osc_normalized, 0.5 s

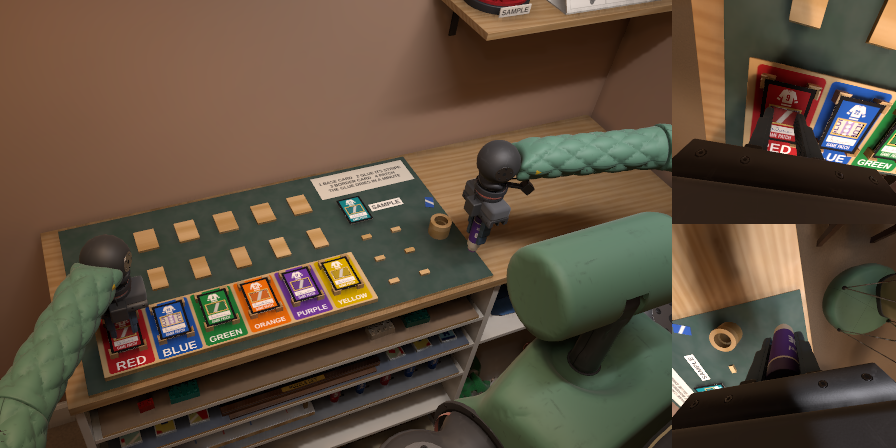R 508 -342 122, 0 0 -100, -98 22 0, 29. L 739 406 47, 1 -1 -100, -23 -97 0, 29. Base. Camera -132 600 1163, 55 -46 -69, -58 -81 7

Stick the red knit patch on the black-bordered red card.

[0.003, 0.000, -0.001, 0.000, 0.000, 0.000, 0.62, 0.002, -0.001, 0.042, -0.004, 0.003, -0.001, 0.12, 0.000, 0.000, 0.000]
